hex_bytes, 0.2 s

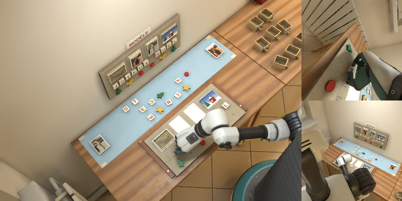R 21 1277 478, -28 91 31, -75 0 -66, 9, tips 18 31 106, 18 65 107, 6 45 63, -10 43 56, -22 42 51. Base. Camera 1298, -7 88 47, 100 8 0

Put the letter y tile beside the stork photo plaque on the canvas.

800800800800800800FFF8037CC81A7F5826818800800800800800800800800800800800800
